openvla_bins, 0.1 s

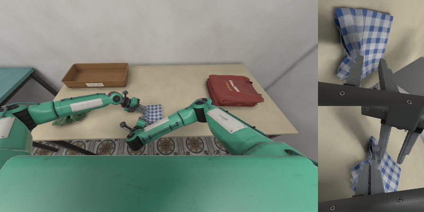R -116 85 712, 2 -43 90, 42 -82 -39, 2. L -104 28 732, 72 36 60, 69 -45 -56, 27. Base. Head 0 55. Camera 1485, 0 -57 -82

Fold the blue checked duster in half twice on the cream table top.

128 128 128 128 128 128 1 120 127 131 128 129 122 63 128 128 128 128 128
